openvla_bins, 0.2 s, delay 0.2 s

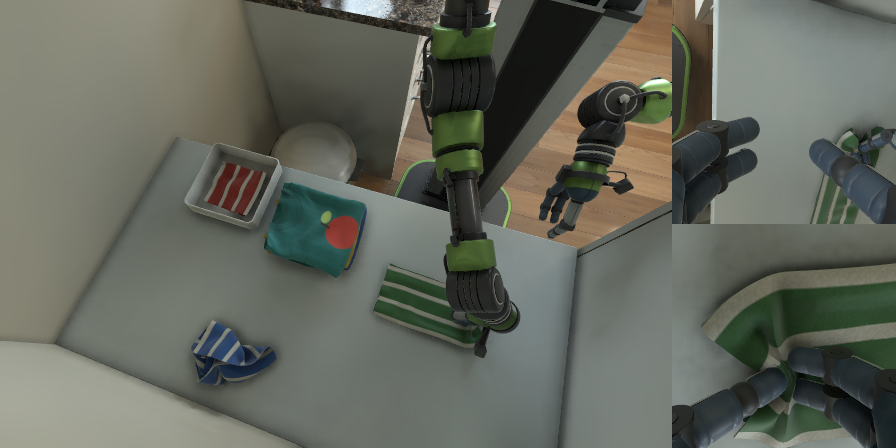R 298 212 781, 2 36 93, -94 -32 14, 1, tips 0 -7 138, 12 11 142, -12 11 142. L 449 -1 737, -8 72 69, -28 65 -70, 33, tips 0 25 146, 12 -24 147, -12 -25 147. Base. Camera 831, -5 -37 -93

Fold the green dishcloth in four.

127 128 128 128 128 128 42 128 121 130 128 133 129 128 133 129 128 128 128 128 128 128 66 128 128 128 128 128 128 128 128 128 128 128 128
